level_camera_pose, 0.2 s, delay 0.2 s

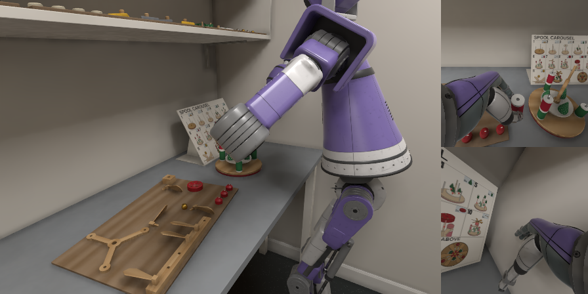R 184 328 1429, -5 91 42, -11 -42 90, 96, tips 15 -12 123, 21 106 124, 4 106 125, -13 107 122. L 42 336 932, 17 83 53, 95 0 -32, 14, tips 15 -26 124, 15 -64 125, 7 -45 63, -10 -43 56. Base. Camera 501, -1 33 94, 100 4 0
R546582607495591542489458590096t500500500i500500500m500500500r500500500 L511584483517583553595500468014t500500500i500500500m500500500r500500500 B500500500

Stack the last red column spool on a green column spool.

L522580504520583552593500463000t501486497i502514496
